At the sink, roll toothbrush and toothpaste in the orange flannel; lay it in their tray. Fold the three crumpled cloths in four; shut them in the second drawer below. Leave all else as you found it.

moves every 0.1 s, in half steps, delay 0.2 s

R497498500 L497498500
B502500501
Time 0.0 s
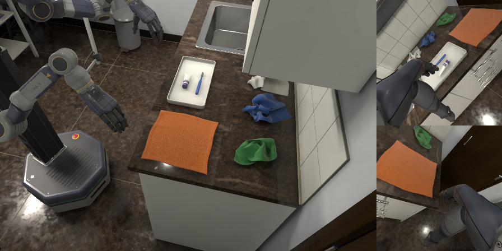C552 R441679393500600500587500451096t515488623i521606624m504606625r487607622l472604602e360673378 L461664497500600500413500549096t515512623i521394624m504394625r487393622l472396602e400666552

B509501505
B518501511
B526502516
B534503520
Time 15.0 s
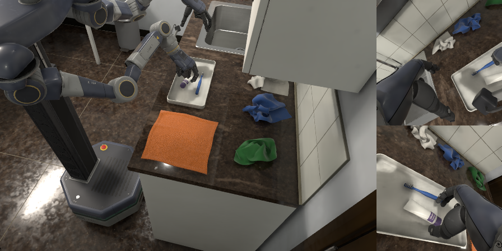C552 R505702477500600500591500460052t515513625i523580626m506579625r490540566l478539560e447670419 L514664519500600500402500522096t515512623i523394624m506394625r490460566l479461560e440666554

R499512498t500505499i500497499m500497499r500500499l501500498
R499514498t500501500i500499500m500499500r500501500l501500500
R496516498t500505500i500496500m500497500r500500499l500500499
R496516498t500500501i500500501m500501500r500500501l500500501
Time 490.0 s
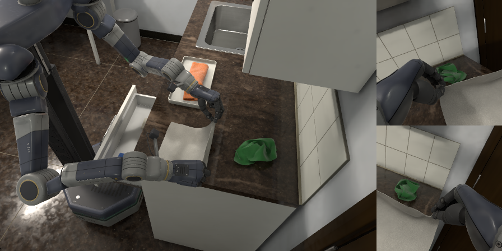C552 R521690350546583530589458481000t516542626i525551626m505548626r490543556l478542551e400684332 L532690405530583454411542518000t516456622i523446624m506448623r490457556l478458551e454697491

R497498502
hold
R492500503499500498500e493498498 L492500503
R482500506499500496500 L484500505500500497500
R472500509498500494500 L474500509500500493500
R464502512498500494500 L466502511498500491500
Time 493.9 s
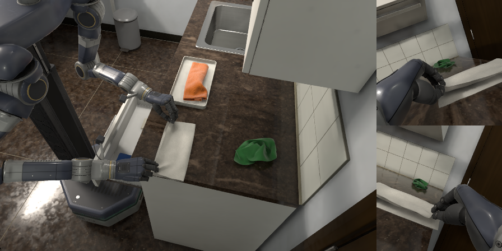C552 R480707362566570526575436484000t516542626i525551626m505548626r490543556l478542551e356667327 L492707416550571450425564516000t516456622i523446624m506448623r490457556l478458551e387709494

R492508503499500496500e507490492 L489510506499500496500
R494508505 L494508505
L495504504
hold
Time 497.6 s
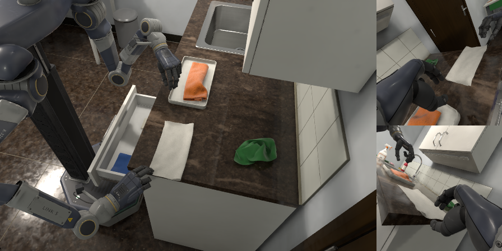C552 R473706352546566560551425543032t515524624i524570625m506571625r490540566l478539560e384640314 L489684445511593465445535576031t514476624i524430625m507430625r490460566l479461559e430709487

R520510497502476493500t501499500i500501500m500501500e548548511 L525484533516524501500e570468522
R520510497502478493500 L526484531516524501500e564466537
R519510498502478493500 L526486531514522499500i500499500m500499500e553464550
R519510498502480493500 L523488527513520497500e542466556
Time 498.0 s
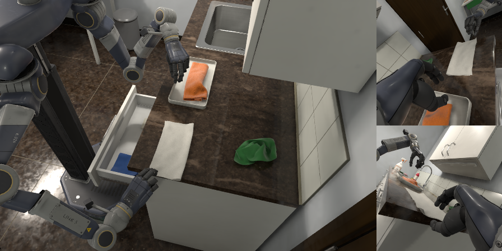C552 R477708351537562569537422551033t515523624i524571625m506571625r490540566l478539560e394651315 L495680452504597475461524589032t515477624i524430625m507430625r490460566l479461559e446702489

R519508498502482493500t500499500 L522490526512518499500e536466553
R516506501502484493500 L520490523510516500500e531468544
R513506500501486494500i500501500m500501500 L516492521509514498500t500501500e525472536
R510506500500488497500 L512494516506512498500e518478527
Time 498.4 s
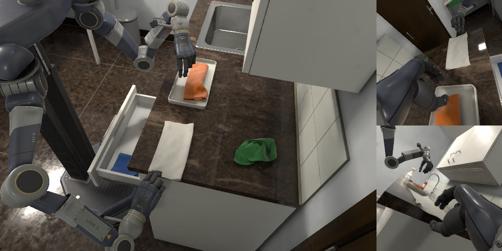C552 R481711351529559575525419554034t515522624i524571625m507571625r490540566l478539560e407657320 L501678459502599485476515596033t515477624i524429625m507429625r490460566l479461559e456694500

R506504501502492499500 L510496513504508499500e513482517
R503500500 L505496506503504500500e509490508
L500498503
R497498502499500498500
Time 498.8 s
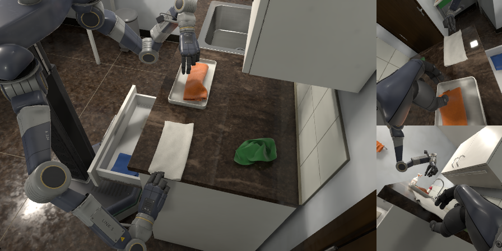C552 R484712350524557578517418555035t515522624i524572625m507572625r490540566l478539560e417662325 L504677462501600491485509598034t515477624i524429625m507429625r490460566l479461559e461689507

hold
hold
hold
hold
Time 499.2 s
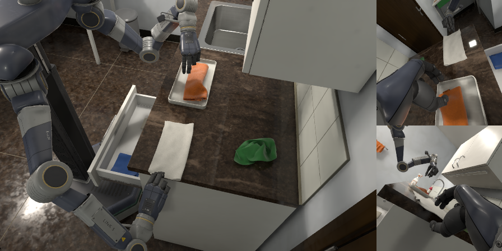C552 R484712350524557578517418555036t515522624i524572625m507572625r490540566l478539560e417662325 L504677462501600491485509599034t515478624i524429625m507429625r490460566l479461559e461689507

R498498501 L497500500
hold
L497498500
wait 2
L498500501
R500498507
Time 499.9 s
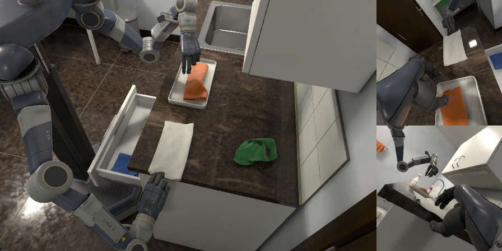C552 R484712350524557578517418555036t515522624i524572625m507572625r490540566l478539560e417662325 L504677462501600491485509599034t515478624i524429625m507429625r490460566l479461559e461689507

R502498516
R503500523i500499500
R503500528
R506500531m500499500
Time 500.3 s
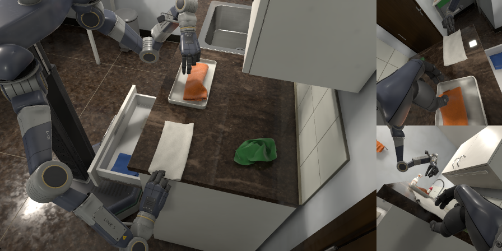C552 R484712352524557578517418555036t515522624i524572625m507572625r490540566l478539560e417662325 L504677462501600491485509599034t515478624i524429625m507429625r490460566l479461559e461689507

R506498531
R504498525t500501500
R501500517
R500496510t500503500i500498500m500499500r500500499
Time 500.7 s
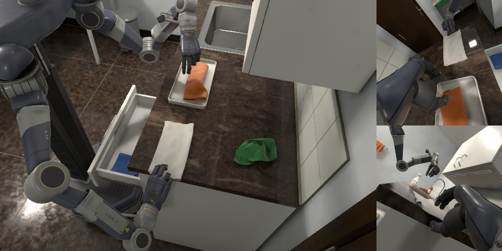C552 R486713359524557578517418555035t515522624i524571625m507572625r490540566l478539560e416661324 L504677462501600491485509599034t515478624i524429625m507429625r490460566l479461559e461689507

R499492506t500507499i499496499m500496499r500500498l500501498
R500488503t500502500i500499500m500499500r500500499l501500500
R498486501t500506498i500497499m500497499r500500499l501500499
R497486502t500506499m500497500r500501498l500500498
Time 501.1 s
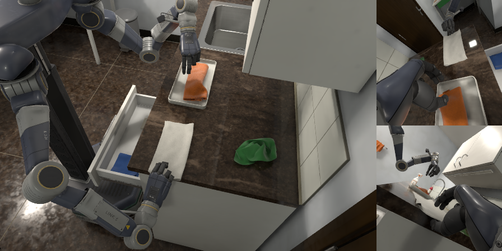C552 R486712360524557578517418555031t515524624i524570625m506570625r490540566l478539559e415660324 L504677462501600491485509599034t515478624i524429625m507429625r490460566l479461559e461689507

R497490502i500497500r500500497l500500498
R498494501r500500497l500500498
R498496501t501504499i500498500m500499499r500501498l500501498
Rt501504500i500498500m500498500r500501498
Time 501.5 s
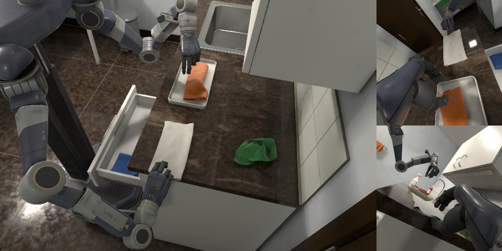C552 R486710360524557578517418555023t515528623i524567624m506567625r490541563l479539557e414659323 L504677462501600491485509599034t515478624i524429625m507429625r490460566l479461559e461689507

Rm500498500
Ri500499500
Rt500505499i500498500m500498500
Ri500497500m500498500
Rt500505499
R498496504t501506499m500498500
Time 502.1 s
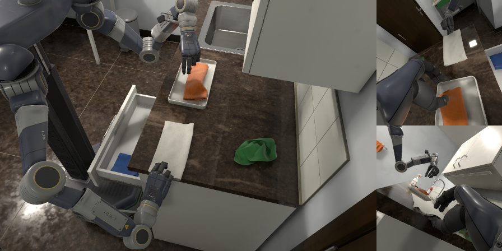C552 R486710360524557578517418555018t515531624i524563625m506563625r490541561l478540555e414659323 L504677462501600491485509599034t515478624i524429625m507429625r490460566l479461559e461689507

Ri500499500
Rt501506499i500499500m500498500
Rt501506499i500498500
Rt501506499m500498500
R498498507t501507498i500498499
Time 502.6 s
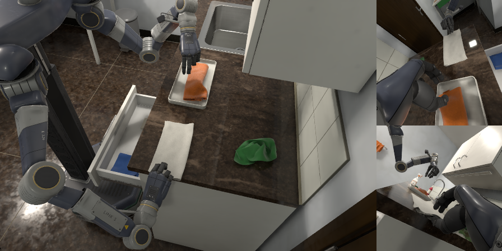C552 R486709359524558578517418555013t515532624i524560625m506560625r490541561l478540555e414658322 L504677462501600491485509599034t515478624i524429625m507429625r490460566l479461559e461689507

Rm500498499
Rt501507498
hold
hold
Ri500499501
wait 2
Rt501507499
hold
Rm500499500
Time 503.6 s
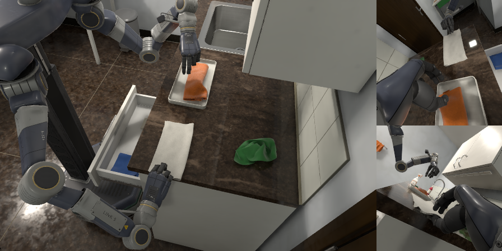C552 R486710359524558578517418555010t515533624i524558625m506558624r490541561l478540555e414658322 L504677462501600491485509599034t515478624i524429625m507429625r490460566l479461559e461689507

Rt501508498i500499499
Rm500499500
Rm500499500
hold
R500500507
hold
R498500507
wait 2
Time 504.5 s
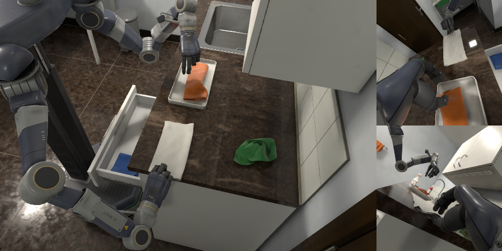C552 R486710359524558578517418555007t515534624i524556624m506557624r490541561l478540555e414659322 L504677462501600491485509599034t515478624i524429625m507429625r490460566l479461559e461689507

R500498507
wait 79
R499496508
R499492508
hold
R500494503t500503499i500499500m500499500
Rt500503499
